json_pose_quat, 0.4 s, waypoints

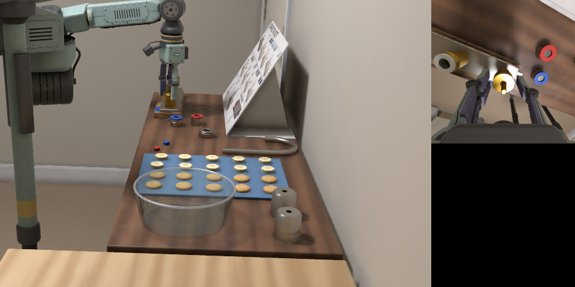R 653 107 75, 0 0 -100, -25 -97 0, 53. Base. Camera -377 -1419 558, 59 74 -33, 79 -61 5
{"arm": {"position": [0.653, 0.107, 0.075], "rotation": [0.001, 0.992, -0.124, -0.002], "gripper": 0.053}, "base": [0.000, 0.000, 0.000]}

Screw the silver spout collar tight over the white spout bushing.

{"arm": {"position": [0.652, 0.106, 0.110]}}
